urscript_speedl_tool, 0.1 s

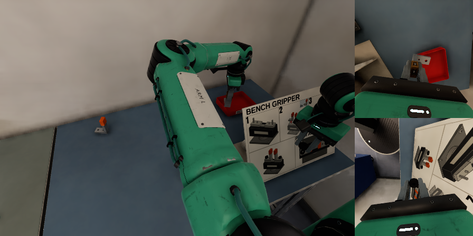R 391 463 348, 6 100 5, -58 0 81, 24. L 229 514 664, 0 100 0, 15 0 99, 16. Base. Camera 648, -1 70 72, 100 2 0

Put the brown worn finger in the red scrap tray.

speedl(in_tool([0.000, 0.000, 0.000, 0.00, 0.00, 0.00]), a=5) # right
rq_move(255) # right
speedl(in_tool([-0.109, 0.141, 0.052, 0.01, 0.01, -0.67]), a=5) # left
rq_move(255) # left
set_base([0.000, 0.000, 0.00])
